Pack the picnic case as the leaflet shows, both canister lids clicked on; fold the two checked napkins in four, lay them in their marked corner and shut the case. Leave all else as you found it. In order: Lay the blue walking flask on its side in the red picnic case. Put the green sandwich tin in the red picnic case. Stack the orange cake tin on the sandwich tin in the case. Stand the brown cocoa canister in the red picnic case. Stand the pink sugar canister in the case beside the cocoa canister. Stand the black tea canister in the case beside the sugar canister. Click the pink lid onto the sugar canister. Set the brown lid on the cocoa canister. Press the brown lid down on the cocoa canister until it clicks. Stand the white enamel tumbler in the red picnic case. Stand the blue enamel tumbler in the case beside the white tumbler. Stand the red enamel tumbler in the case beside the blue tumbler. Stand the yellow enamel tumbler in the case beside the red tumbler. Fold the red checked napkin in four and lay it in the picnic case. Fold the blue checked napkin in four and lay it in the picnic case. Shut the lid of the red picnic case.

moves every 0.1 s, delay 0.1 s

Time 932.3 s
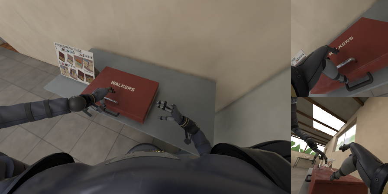C558 R519631306408524530486407534096t515488623i524603625m506605625r490540566l479539560e583624212 L439641332507598519463520409096t515511623i524394624m507394626r490460566l478461560e367563261 E497558

R509495497 L495482498498500500500
R509495496e510495497 L492481498498500500500
R509495496e510495497 L489482497498500501500
R510495497e507495496 L487482497
R510494497 L485483496498500501500
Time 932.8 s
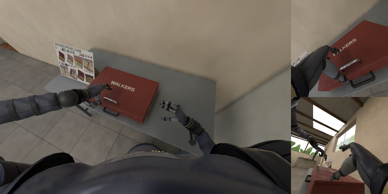C558 R524629304408524530486407534096t515488623i524606624m506606625r490540566l479539560e587622210 L436631331507598517463518409096t515512623i524394624m507394625r490459566l478461560e364557255 E497558

R510494496 L482485495
R509495496 L481487495498500500500
R510495496 L481488495498500500500
R510495496 L481489495498500501500
R510495497 L481491495
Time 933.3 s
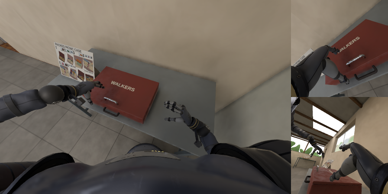C558 R530626302408524530486407534096t515488623i524606624m506606625r490540566l479539560e590619208 L425623328506599513463514408096t515512623i524394624m507394625r490459566l478461560e362553242 E497558

R509495497 L481493495499501501500
R508495497 L481495495498501501500
R508495497 L482496496
R509495497 L483497496499500500500
R508496497 L484497496499500500500
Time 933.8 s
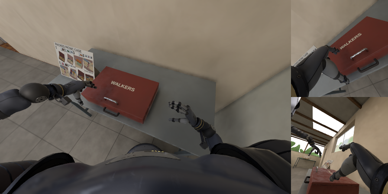C558 R535623300408524530486407534096t515488623i524606624m506606625r490540566l479539560e592617205 L415619326504599511462512408096t515512623i524394624m507394625r490459566l478461560e362553233 E497558

R507496497 L486497496498500501500
R506497498e497500496 L488498496
R506497498e494502496 L489499497
R504498499e495501497 L491499498
Re497500499
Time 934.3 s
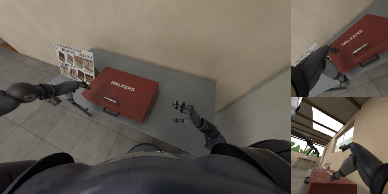C558 R538621299408524530486407534096t515488623i524606624m506606625r490540566l479539560e591616204 L408618324504600509462509408096t515512623i524394624m507394625r490459566l478461560e362553228 E497558

hold
hold
hold
hold
L500501500
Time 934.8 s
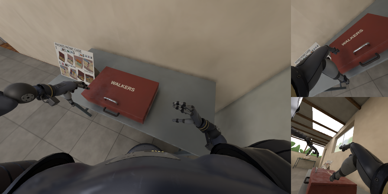C558 R539621299408524530486407534096t515488623i524606624m506606625r490540566l479539560e591617204 L407618323504600509461509408096t515512623i524394624m507394625r490459566l478461560e362553228 E497558

L499501500
hold
hold
hold
hold
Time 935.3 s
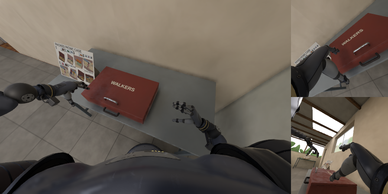C558 R539621299408524530486407534096t515488623i524606624m506606625r490540566l479539560e591617204 L407619324504600509461509408096t515512623i524394624m507394625r490459566l478461560e362553228 E497558

hold
hold
hold
hold
hold
